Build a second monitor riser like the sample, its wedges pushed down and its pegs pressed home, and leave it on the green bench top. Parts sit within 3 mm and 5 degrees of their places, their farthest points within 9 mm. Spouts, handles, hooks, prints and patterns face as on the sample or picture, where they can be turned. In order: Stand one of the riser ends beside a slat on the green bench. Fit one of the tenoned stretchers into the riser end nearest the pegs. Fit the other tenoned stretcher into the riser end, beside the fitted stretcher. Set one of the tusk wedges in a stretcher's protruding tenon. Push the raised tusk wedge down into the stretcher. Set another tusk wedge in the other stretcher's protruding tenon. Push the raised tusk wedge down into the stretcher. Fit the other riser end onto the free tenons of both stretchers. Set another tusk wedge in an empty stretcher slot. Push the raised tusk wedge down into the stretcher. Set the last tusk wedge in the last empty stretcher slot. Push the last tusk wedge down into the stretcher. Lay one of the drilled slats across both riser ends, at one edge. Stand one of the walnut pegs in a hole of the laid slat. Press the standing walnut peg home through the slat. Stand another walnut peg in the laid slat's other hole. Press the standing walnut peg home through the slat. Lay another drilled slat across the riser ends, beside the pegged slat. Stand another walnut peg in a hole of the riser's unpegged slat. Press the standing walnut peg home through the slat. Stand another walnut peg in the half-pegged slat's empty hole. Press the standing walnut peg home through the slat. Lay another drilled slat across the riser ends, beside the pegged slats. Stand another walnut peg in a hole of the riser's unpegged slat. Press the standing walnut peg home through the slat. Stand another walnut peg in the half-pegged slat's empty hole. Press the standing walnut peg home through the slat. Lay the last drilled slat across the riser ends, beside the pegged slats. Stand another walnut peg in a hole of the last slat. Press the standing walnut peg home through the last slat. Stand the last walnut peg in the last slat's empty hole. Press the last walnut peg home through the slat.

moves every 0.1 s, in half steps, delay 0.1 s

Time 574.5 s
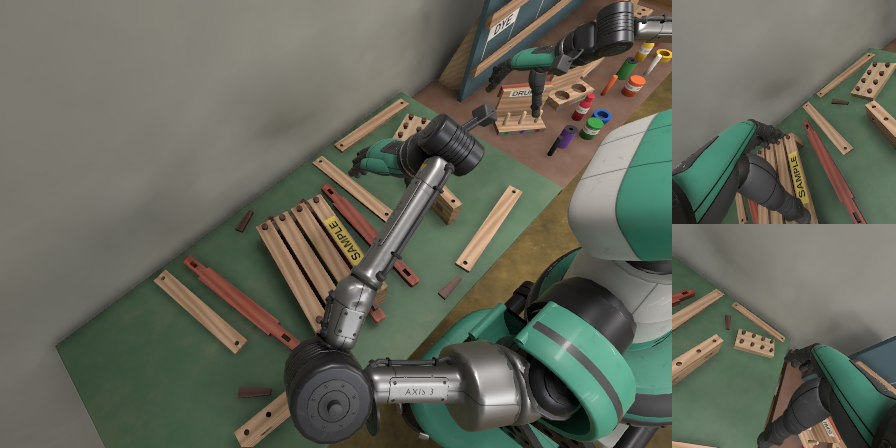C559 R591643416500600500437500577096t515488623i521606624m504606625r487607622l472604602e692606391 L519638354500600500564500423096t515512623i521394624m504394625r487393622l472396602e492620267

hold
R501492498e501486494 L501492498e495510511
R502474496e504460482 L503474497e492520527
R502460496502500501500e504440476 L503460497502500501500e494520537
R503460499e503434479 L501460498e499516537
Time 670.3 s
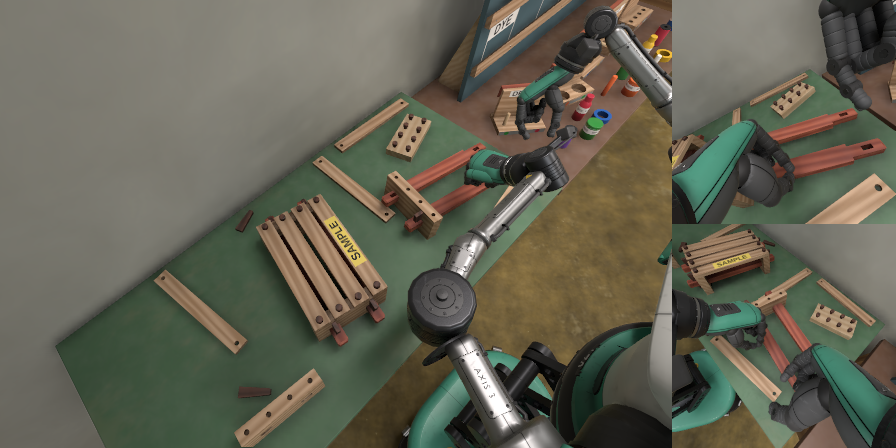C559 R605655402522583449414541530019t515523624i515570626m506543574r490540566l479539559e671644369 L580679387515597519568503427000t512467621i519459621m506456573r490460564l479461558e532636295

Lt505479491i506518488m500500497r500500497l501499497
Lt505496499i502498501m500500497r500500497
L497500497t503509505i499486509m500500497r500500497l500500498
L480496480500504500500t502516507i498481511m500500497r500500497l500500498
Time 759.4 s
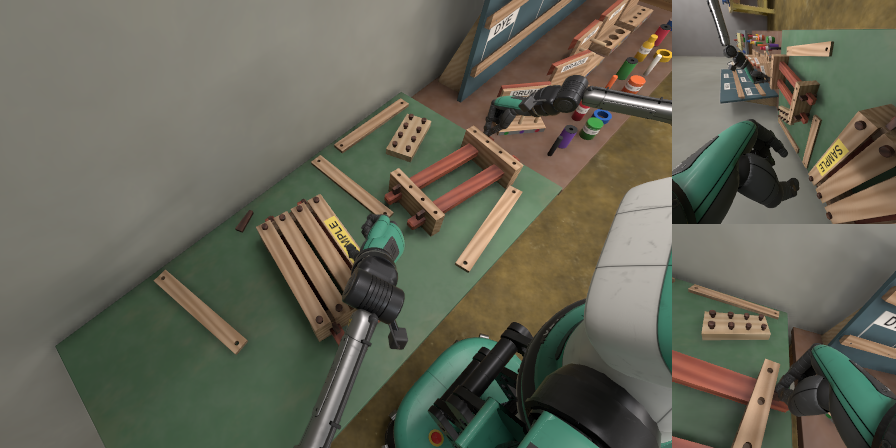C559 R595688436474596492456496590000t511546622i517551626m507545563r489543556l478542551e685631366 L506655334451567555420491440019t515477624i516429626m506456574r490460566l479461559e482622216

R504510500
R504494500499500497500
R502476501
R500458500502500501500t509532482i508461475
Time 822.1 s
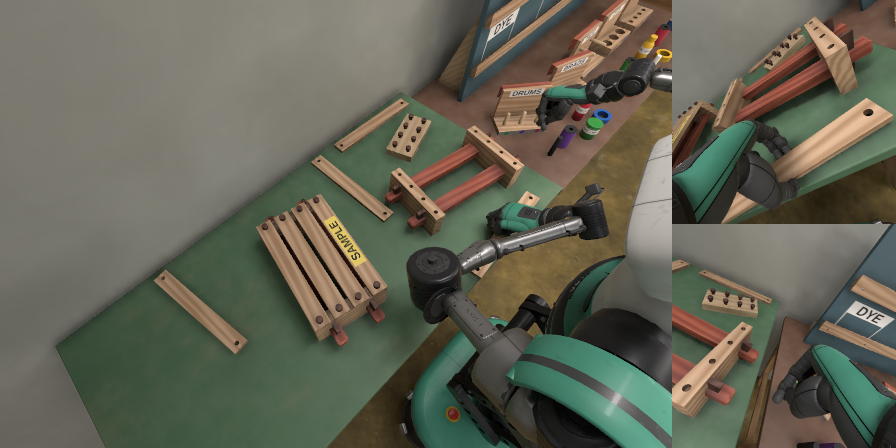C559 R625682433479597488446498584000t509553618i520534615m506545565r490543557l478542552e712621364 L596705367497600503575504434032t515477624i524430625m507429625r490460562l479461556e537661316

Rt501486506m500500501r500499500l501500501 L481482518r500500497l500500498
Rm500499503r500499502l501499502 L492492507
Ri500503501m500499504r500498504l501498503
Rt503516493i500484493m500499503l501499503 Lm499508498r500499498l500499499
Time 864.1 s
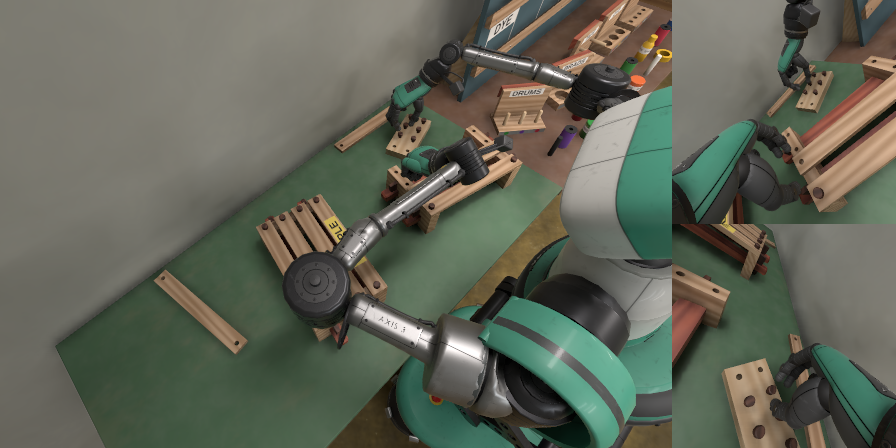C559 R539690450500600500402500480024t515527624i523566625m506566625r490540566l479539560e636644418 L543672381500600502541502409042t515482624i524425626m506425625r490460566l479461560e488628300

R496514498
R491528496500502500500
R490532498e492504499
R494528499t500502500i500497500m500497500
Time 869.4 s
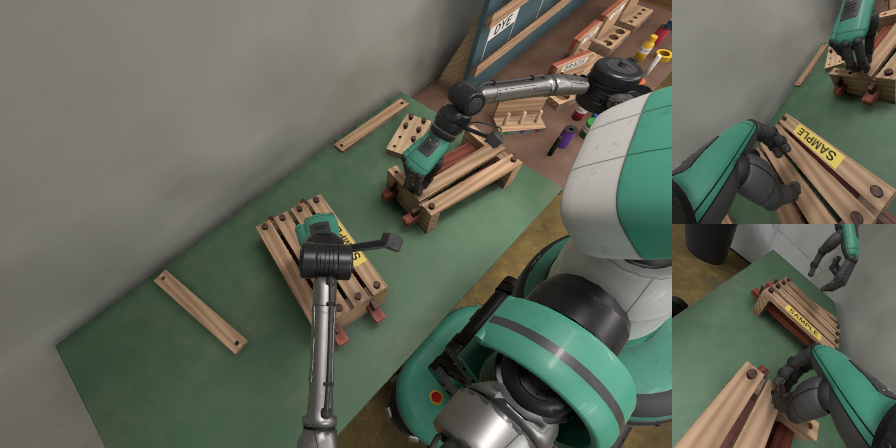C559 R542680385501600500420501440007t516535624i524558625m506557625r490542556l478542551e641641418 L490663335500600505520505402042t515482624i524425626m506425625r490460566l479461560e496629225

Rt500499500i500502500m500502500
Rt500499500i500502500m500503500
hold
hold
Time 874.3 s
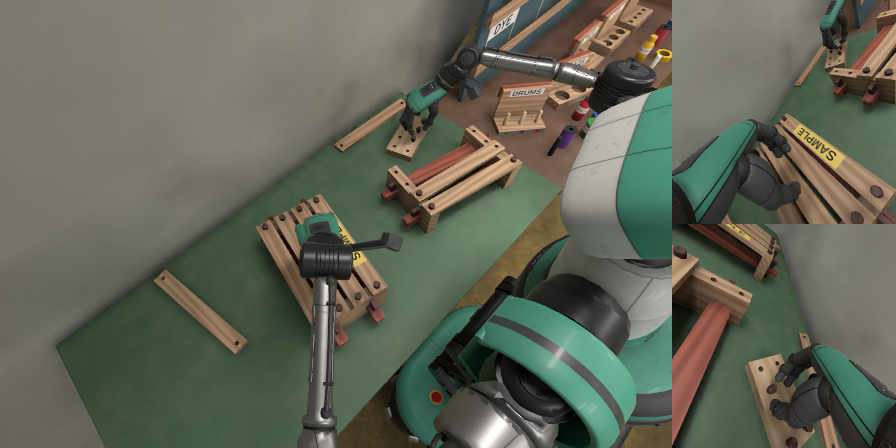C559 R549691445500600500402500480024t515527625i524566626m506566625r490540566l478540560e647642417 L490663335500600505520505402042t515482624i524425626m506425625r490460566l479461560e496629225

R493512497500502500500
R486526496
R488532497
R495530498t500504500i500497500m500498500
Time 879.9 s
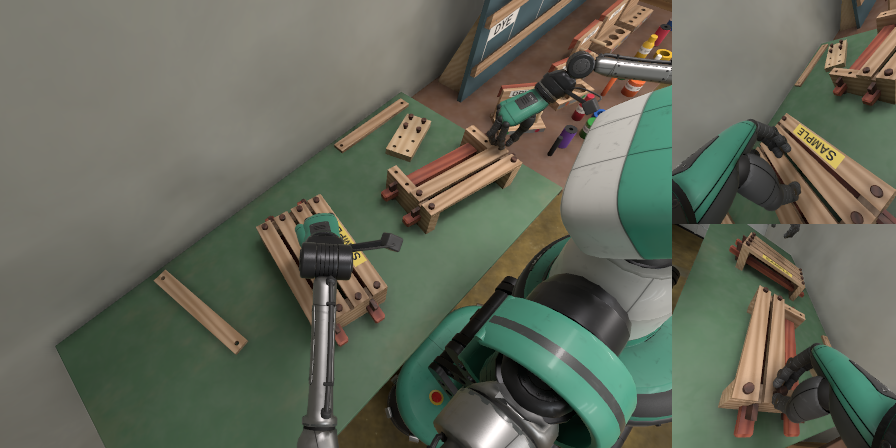C559 R599680418497600499402497481008t515535624i524555625m505562625r490543556l478541551e696624386 L490663335500600505520505402042t515482624i524425626m506425625r490460566l479461560e496629225

hold
Rt500498500i500503500r500499501l500500501
R500498500i500503500m501499500r500498504
R499490502501500498500i500503500m501498500l501498505
R499482502502500496500r500499506l500499503
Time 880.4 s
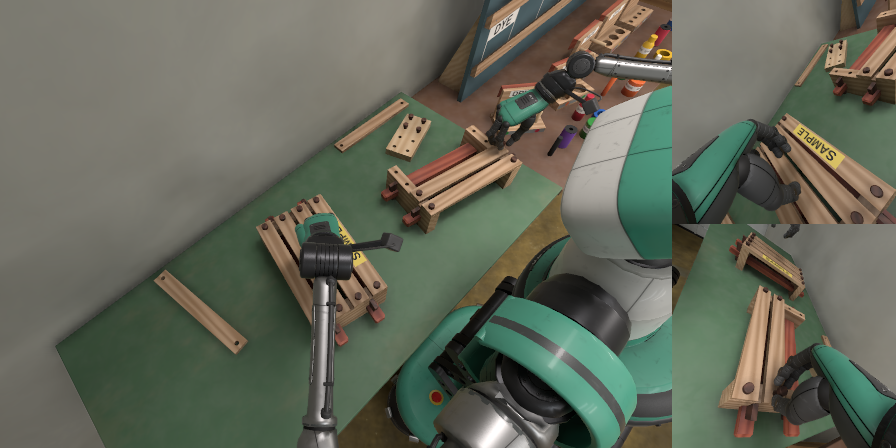C559 R599680418497600499402497481014t515533624i524559625m505563625r490542557l478541552e696624386 L490663335500600505520505402042t515482624i524425626m506425625r490460566l479461560e496629225

R497480501502500496500l501497504
R497482503502500496500t500502500i500498500m500498500r500499506l500499505
R499486502t500504500i500496500m500495500
hold
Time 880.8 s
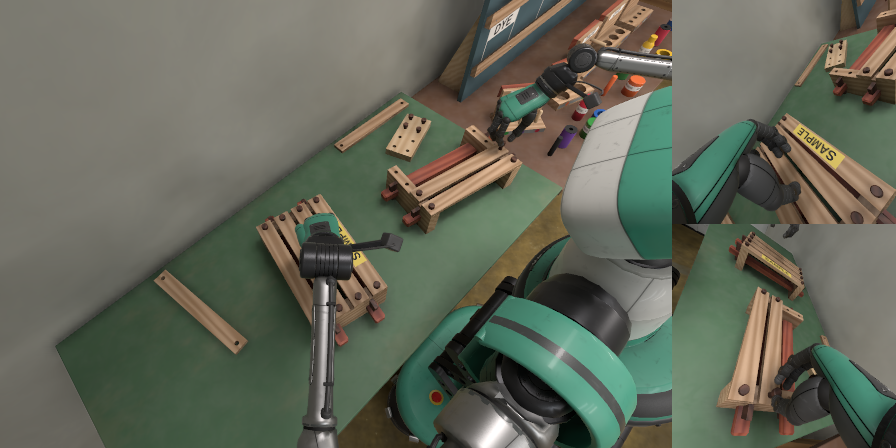C559 R598676418500600500402500481013t515533624i524561625m506561625r490541564l479539557e695624387 L490663335500600505520505402042t515482624i524425626m506425625r490460566l479461560e496629225

R500498500t500504500i500496500m500495500
R500502500t500504500i500496500m500495500
R500504500i500496500m500495500
R500506500t500504500i500496500m500495500
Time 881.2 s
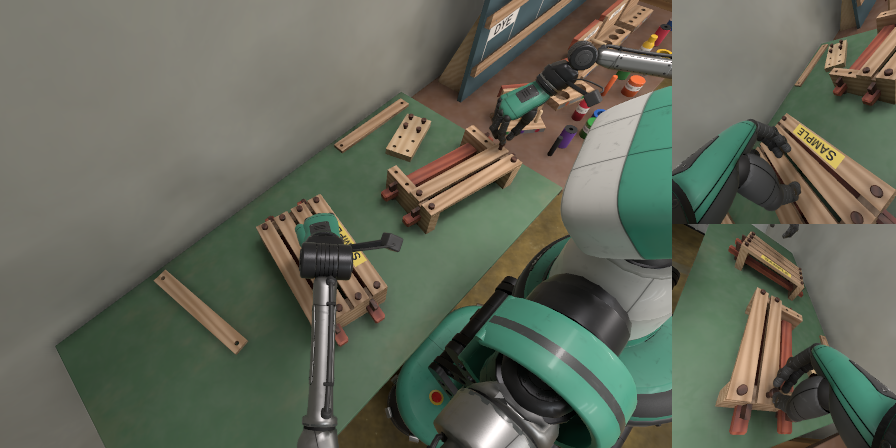C559 R598675419500600500402500481003t515538624i524556625m506555625r490540566l478539560e695624387 L490663335500600505520505402042t515482624i524425626m506425625r490460566l479461560e496629225

R500510500t500504500i500496500m500497500
R500514500t500501500i500499500m500499500
R500518500t501510496i499495498m500495497r500500499l501500499
R501522498t502524489i497488495m499489494r500500497l501500497
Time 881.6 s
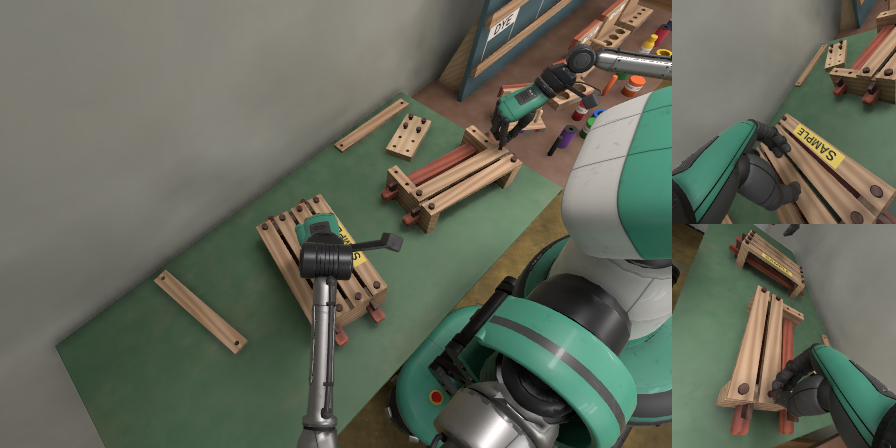C559 R598677419500600500402500481000t516540625i524552625m506550625r490540566l478539560e695624387 L490663335500600505520505402042t515482624i524425626m506425625r490460566l479461560e496629225

R501524498t505536479i495482491m498484490
R500526500t504532483i496485493m498486492r500500497l501500497
R500524500t502525487i496488494m498490494r500500497l501500497
R499522502t502519491i498490495m499493496r500500497
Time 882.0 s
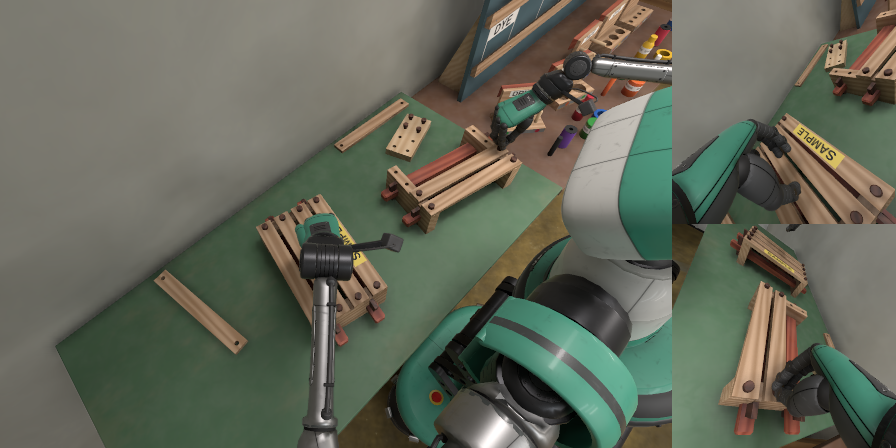C559 R598681418500600500402500481000t515545623i523550625m506546623r490540563l479539557e695624387 L491663335500600505520505402042t515482624i524425626m506425625r490460566l479461560e496629225

Rt503519492i500490496m500495498l500501498
R501520503t502520491i498490496m500495498r500501498
Rt502521491m500494498
Rt502522490i497488495l500501499
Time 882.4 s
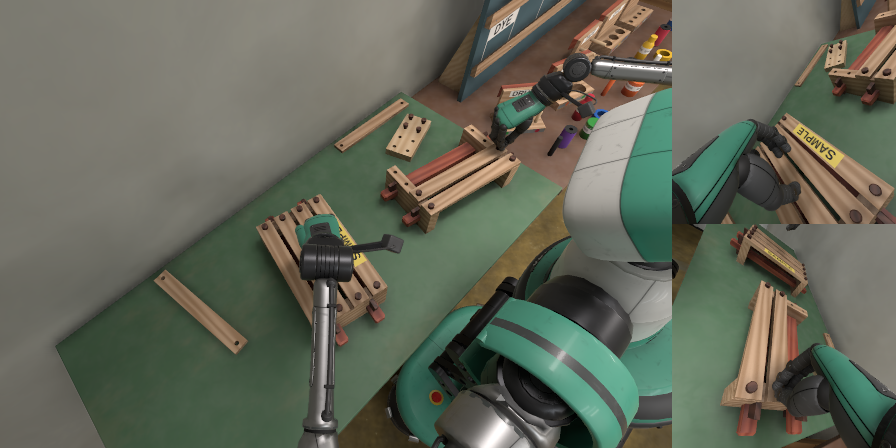C559 R598682418500600501402500481000t516544623i523551625m506545621r490540560l479540554e695624387 L491663334500600505520505402042t515482624i524425626m506425625r490460566l479461560e496629225

R500518500t502523489m499493497r499501499 L497500503500498500500t500502500i500497500m500497500
R500504500i496488494 L482504501500486500500t500503500
R500486500t502525488i496487494 L466508498500472500500
R499468502t503524487m500493495r500501499 L454512495500466500500
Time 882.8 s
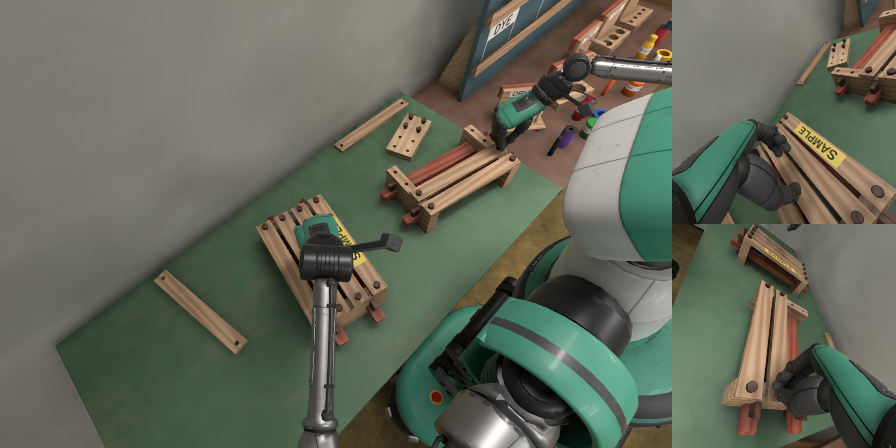C559 R598682418500600501402500481000t516545623i523551625m505544622r490541559l479541553e695624387 L490663334500600506522505403044t515483624i524424626m506423625r490460566l479461560e497629225

R500456500i497485493m501494496 L451512491500462500500
R501454498t504524487i498484492m500493495 L453512488498462499500
R501458498t504525486i498483492m500492495l500500499 L454512490498462499500
R500476500i498482492 L453514492500462500500
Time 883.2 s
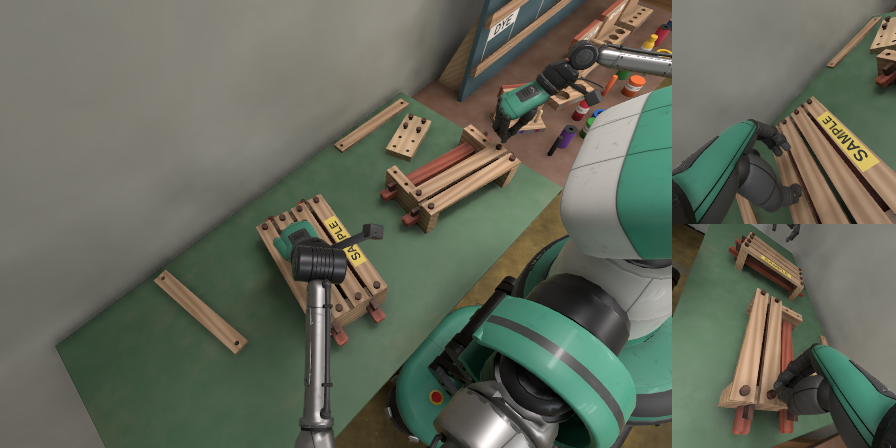C559 R598674418500600500402500481000t515547622i521553626m505544622r490542558l479541553e695624387 L479666333499600505550505413047t515485624i524422626m506422625r490460566l479461560e496629225

Rt504526485i497482492r500501499 L454514495500462500500
Rt503521488i494487494r500501498l500501499 L453516492500462500500
Rt501507496i497495498m500499500r500501498l500501498 L453516492500462500500
Rt500499500i500497500m500504503r500501498 L453516492500462500500
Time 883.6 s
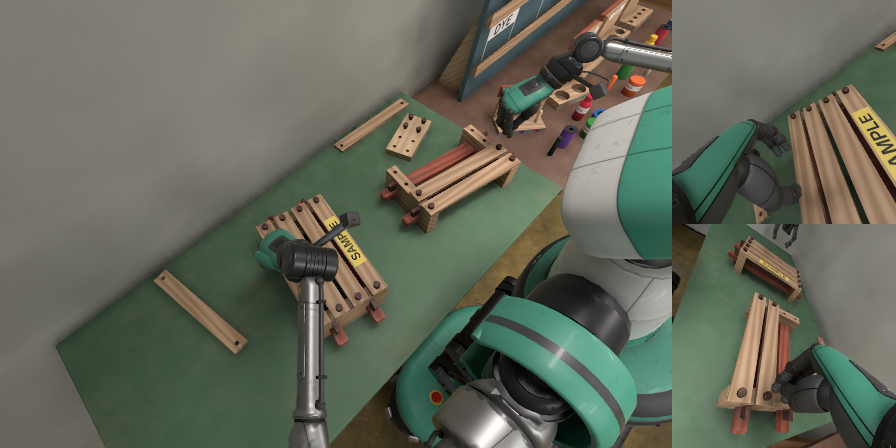C559 R598671418500600500402500481000t515556619i523547624m505540619r490543557l478541552e695624387 L469670331499600504573504431047t515485624i524422626m506422625r490460566l479461560e495630227

Rt499491502i500502501m500508504r500501498l500501498 L455516493498462499500
Rt498489503i500502501m500509504l500500499 L453518492498462499500
Rt498491503r500499502l501499502 L453518492500462500500
Rt498492502i501501500m500510505r500498503l501498503 L453518492500462500500e486498522
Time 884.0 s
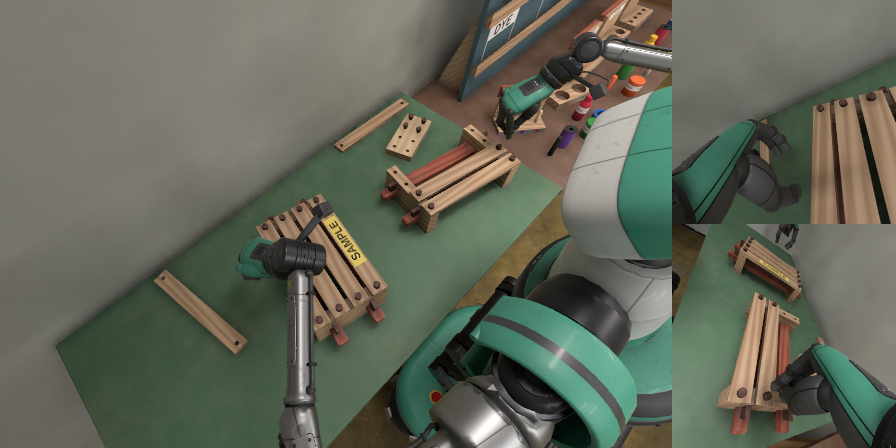C559 R598671418500600500402500481000t515552619i525549625m505540619r490544555l478542550e695624387 L458673330498600503589503455047t515485624i524422626m506422625r490460566l479461560e492631231

Rt497492502r500498504l501499504 L454518490498462499500
Rm499509506 L453518492500462500500
Ri501502500m499510506r500500502 L453522492500462500500
Rt496492502i501503501l500500501 L453520492498462499500
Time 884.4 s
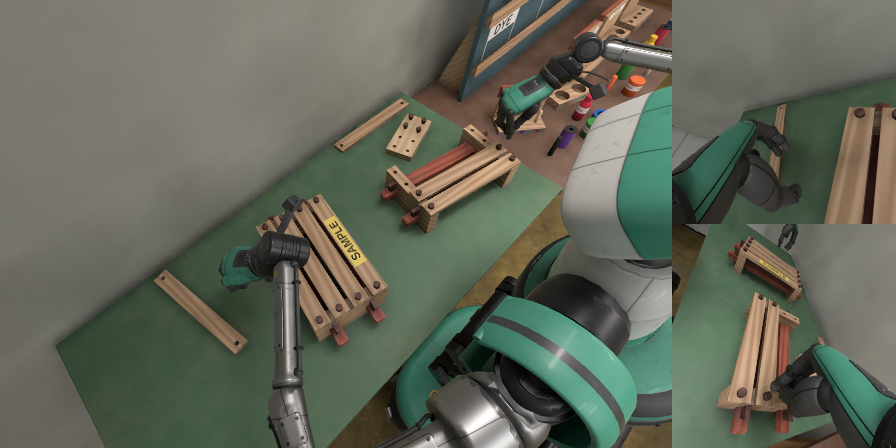C559 R598671418500600500402500481000t515552618i526549625m505540618r490541559l479541554e695624387 L448678328498600503598502482047t515485624i524422626m506422625r490460566l479461560e489631237

Ri502503501m498510507 L453520492498462499500
L453520492500462500500
Rt496492502i502503501 L454522490500462500500
L453522492498462499500
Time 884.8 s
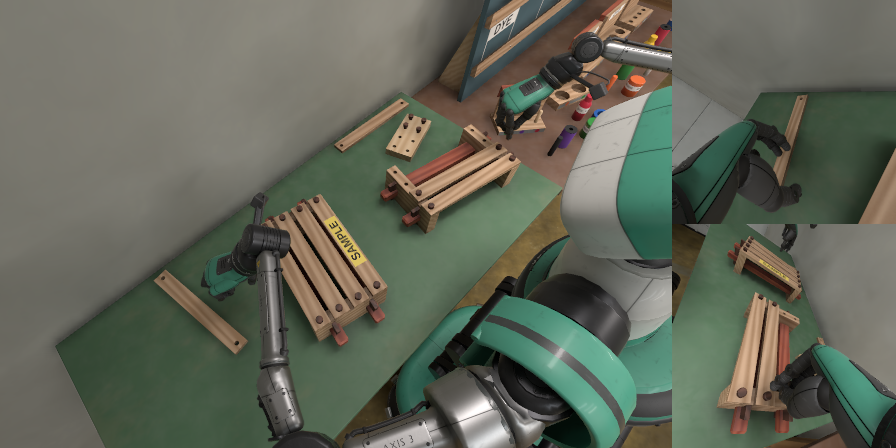C559 R598671418500600500402500481000t515551618i526549625m505540619r490542560l478541554e695624387 L437682326498600502599501511047t515485624i524422626m506422625r490460566l479461560e486633245

Rt495491502 L453522492498462499500
L453522492500462500500
Rm498510506 L454524490500462500500
L453524492500462500500
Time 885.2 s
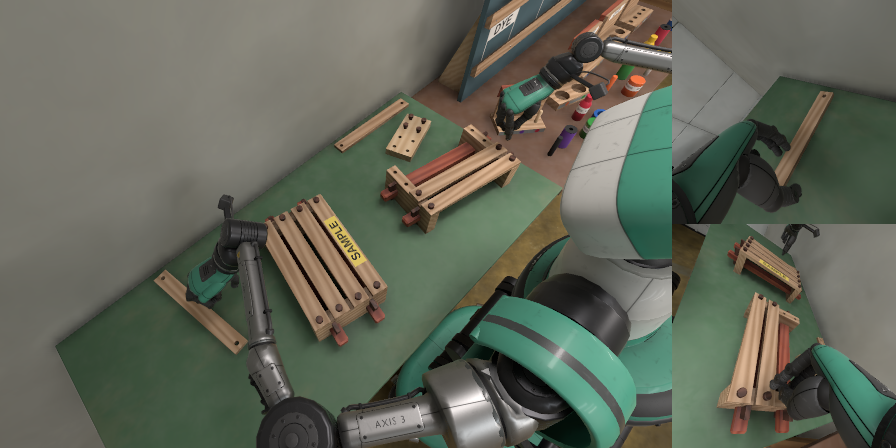C559 R598671418500600500402500481000t516551617i527551626m505540619r490542560l478541554e695624387 L427687324499600501592501539047t515485624i524422626m506422625r490460566l479461560e483635254

L453524492498462499500e494504557
Rm498510506e500506500 L455526493498462499500e496504562
L453524492500462500500
Rt495493502 L455524493500464500500
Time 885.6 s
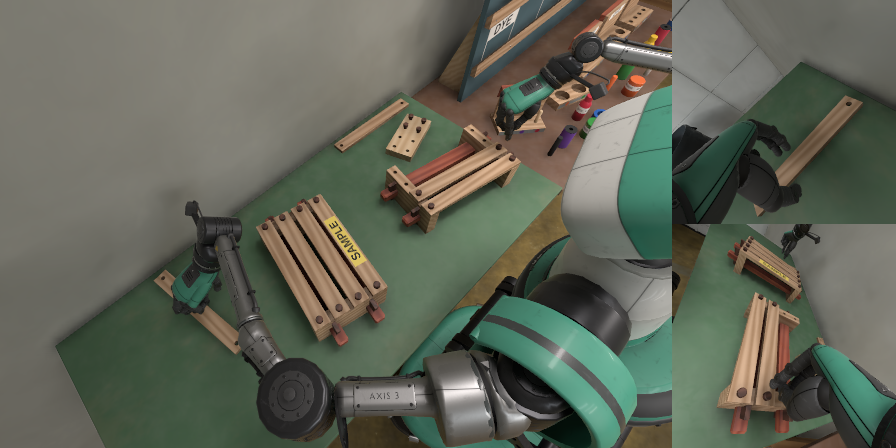C559 R598671418500600500402500481000t516550617i528552626m505541620r490542560l478541554e695624387 L418692323500600500579500561047t515485624i524422626m506422625r490460566l479461560e482637267

L461520494500468500500
Ri499500500 L478512495500482500500
Ri498499500 L493504497499494502500
hold
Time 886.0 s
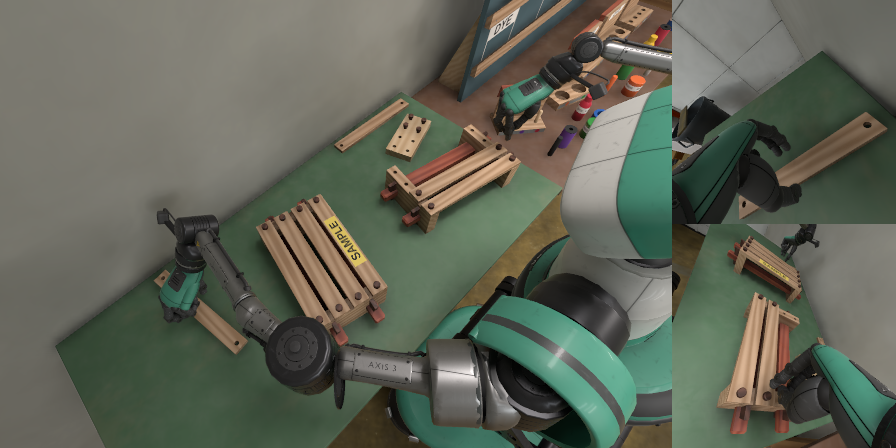C559 R598671418500600500402500481000t514546618i528552626m503548625r490542560l478541554e695625387 L409698322501600500561499579047t515485624i524422626m506422625r490460566l479461560e483639280

Rt496486503m500503502r500498506l501498505
Rt496489503m500503501 L501502498
Ri499501500 L501518498
Rt500496501i499501500m501500500 L502532496
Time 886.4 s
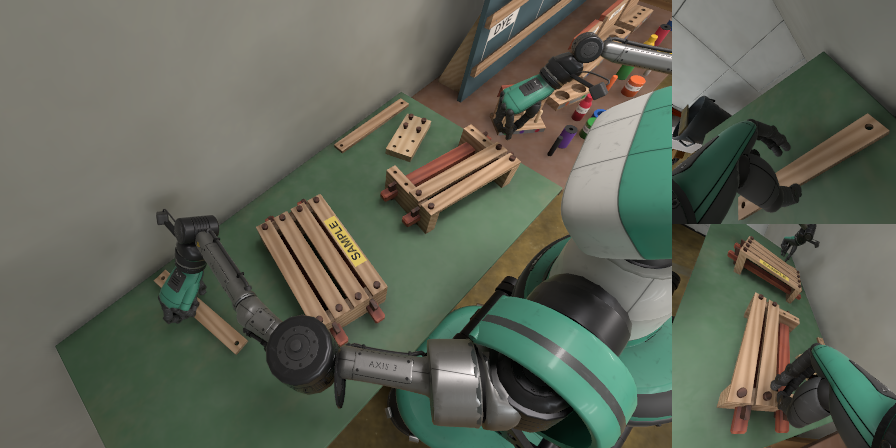C559 R598671418500600500402500481000t511537621i526550626m503551626r490540565l479539558e695625387 L409698321500600500561500580047t515485624i524422626m506422625r490460566l479461560e483639280

Rt501498501 L501538498
Ri500502501m502500500 L501536498t500497500i500504500m500503500
Rt502503500i500499500m501498498 L501526498500502500500t500494500i500506500m500505500
Rt504518494i498492496m500490494r500501498l500501498 L500514500i500507500m500505500
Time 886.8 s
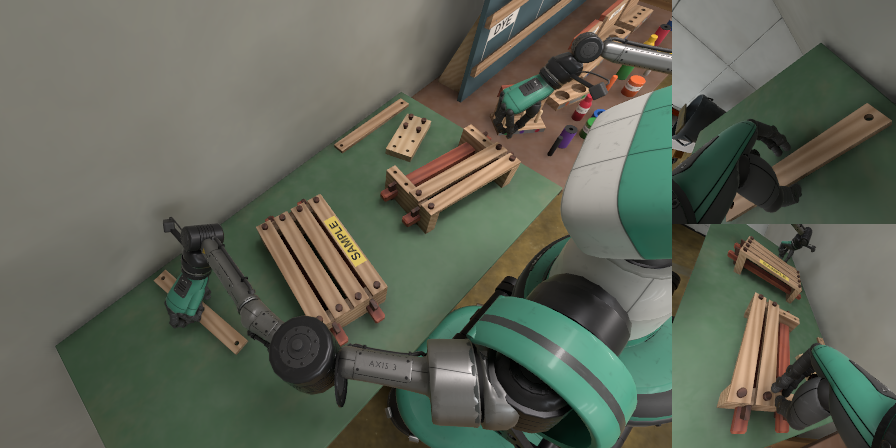C559 R598671418500600500402500481001t511533622i523548625m504551626r490540566l479539559e695625387 L409705321500600499561500580046t515484624i524423626m506422625r490460566l479461560e484643280

Rt506531485i495484491m499484489r500500497l501500497 Lt500496500i500507500m500505500
Rt505531484i495485492m500485490l501500497 Lt500496500i500507500m500505500
Rt504520490i497491495m500490493r500500497l501500497 Li499503499m500505500
Rt502511495i499494497m498493496r500500497 Lt500499500i499504499m500501500
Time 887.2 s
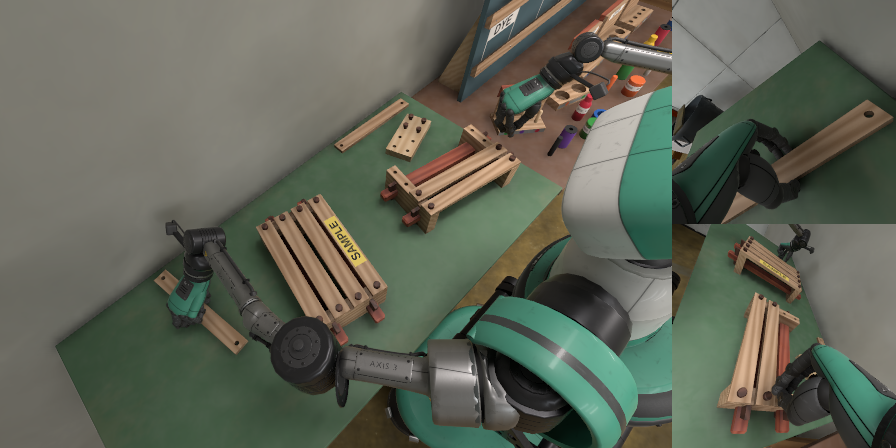C559 R598671418500600500402500481000t513543619i522544623m506547623r490540563l479539557e695625387 L409707321500600499561501579035t515479624i524429626m506429626r490460566l479461560e484643280

Rt502504498i501497499m498496499r500500497l500500498 Lt500494499i499506499m500502499r500500499l500500499
Rt502495501i504500501m499500501r500500497l500500498 Lt501488498i499508499m500505498r500500497l500500497
Rt501490503i502504502m502504502l500500498 Lt501485497i499509498m500507498l501500497
R502498505t500491502r499501498l500501498 L500500500r500500497
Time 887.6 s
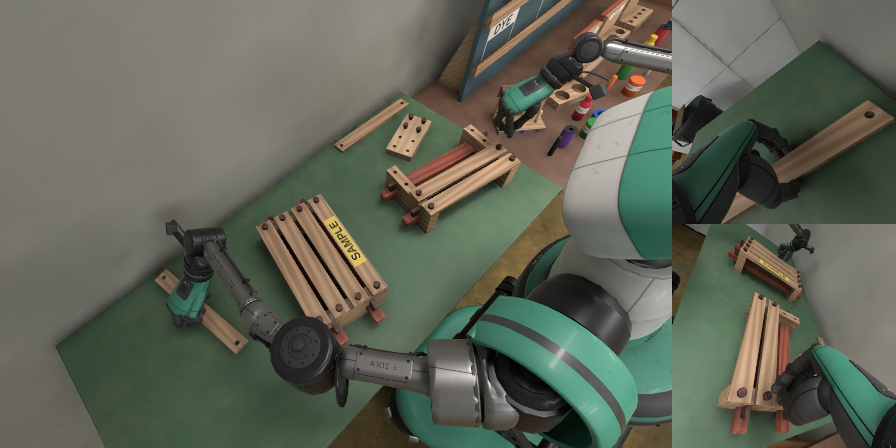C559 R598671418500600500402500481000t514542619i523547624m503547624r491540560l479539554e695625387 L409707321500600499561501579034t515479624i524430626m506430625r490460565l479461559e484643280

R504496511m501502501l500501500 L500496500t501485497i499511498m499507498r500500497l501499497
R506492516499502502500t501512496i498494497m500493496r499502501l500501501 L502490501i499510498
R509490519501504503500t504528488i495486493m499486491r500501501 L502482501r500500497
R515488531501504503500t505533483i494484491m499484489r500502499l500501499 L504472502r500500497l500500498
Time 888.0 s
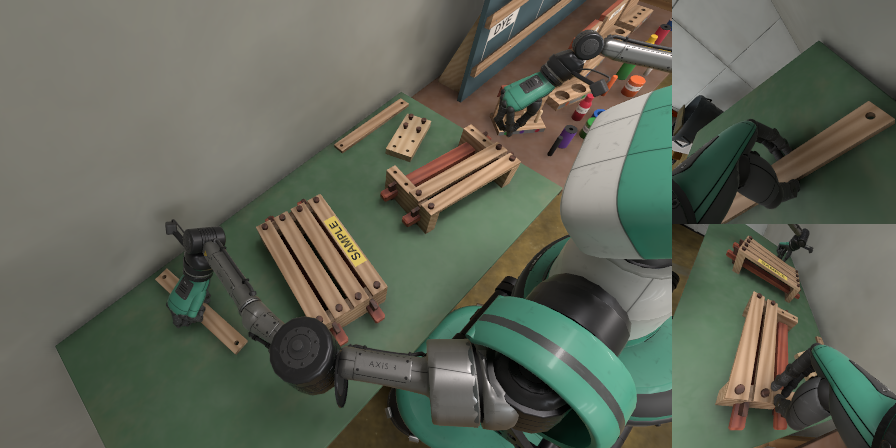C559 R599670420500600500402500481000t514536621i524548625m505549624r490541559l479540553e695625387 L409706321500600499561500579033t515479624i524431626m506431625r490460561l479460555e484643280

R521484542499506502500t504524487i496488493m499488492r500501497l500501498 L509462504500502500500
R523480552499506502500t503515492i497492496m497492495 L519454511500506500500r500499497l500500498
R525478557501508503500t501507497i500495498m497496498r500501498l500501498 L528452517500510500500e494476473
R524476559501508503500t500499500i502498500m497500501r500501498l500501498 L540454522500514500500
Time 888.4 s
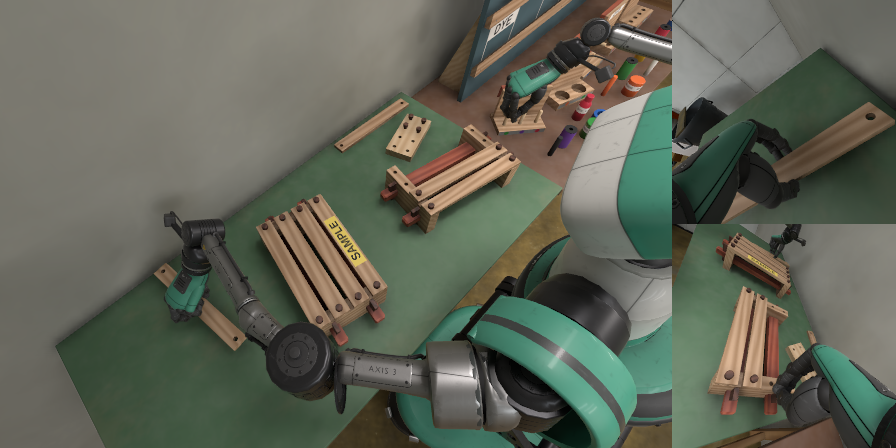C559 R603667429498600500401498485000t515543619i522547624m507546623r490542557l478541552e695625387 L411699322500600500563500578033t515479625i524431626m506431625r490460558l479460553e483640277

R526478555501508503500t499491502i501503501m497504502r500501498 L550454529500518500500r499499499l500499499
R523482547501506503500t500490502i500504501m500505502r500501499 L555454533501522498500
R518484539501506503500t500492502m501504502r500499502l501499502 L557456534499522497500
R511488529t501503500i500501500m500498499r500499504l501498503 L560458533498520499500r500498499l500499499
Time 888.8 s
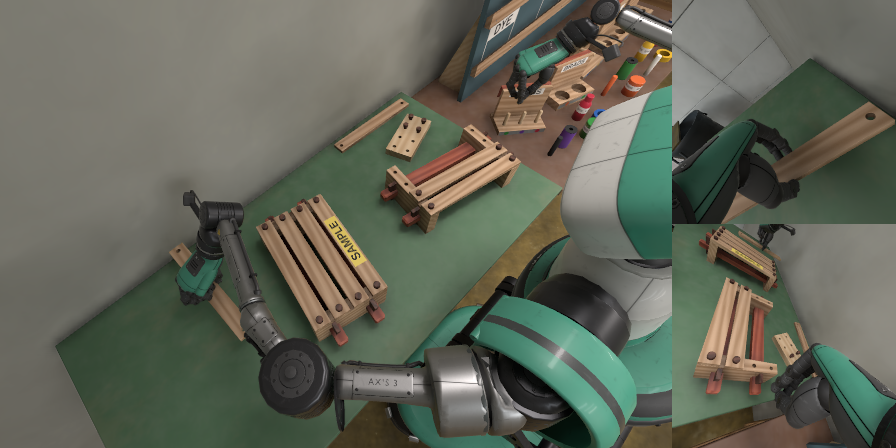C559 R608662440496600500401496490000t515539620i524547625m504548624r490543555l478542550e694625389 L420690327499600500571501570033t515479625i524431626m506431625r490459557l479460552e482636271

R507492518500502500500t503521493i498493496m500489494l501499503 L561460536500520500500
R505496509t505534484i496487492m499483489r500500501 L561462536501522498500e498484495
Rt504528485i496489493r500501498l500501499 L562466539499524497500e499484502
Rt503517492i498492496m501494497l500501498 L563472539498524499500e500490504
